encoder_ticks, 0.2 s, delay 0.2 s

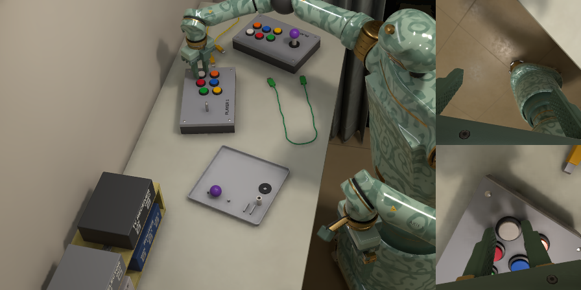R joints 115 60 -122 55 -100 91 -154, 553 -566 70, 0 0 -100, -88 -48 0, 33. L joints 159 67 -125 117 158 -122 87, 409 338 269, 0 0 -100, 0 -100 0, 110. Torso joints 235. Base. Camera 786 951 1426, -11 -65 -75, -96 26 -8
3355,2727,665,2678,914,3085,301,33,3861,2814,631,3378,3844,664,3038,110,235,0,0,2048

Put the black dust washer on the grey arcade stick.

3467,2751,647,2784,852,3173,344,33,3861,2814,631,3379,3844,665,3037,110,236,0,0,2048
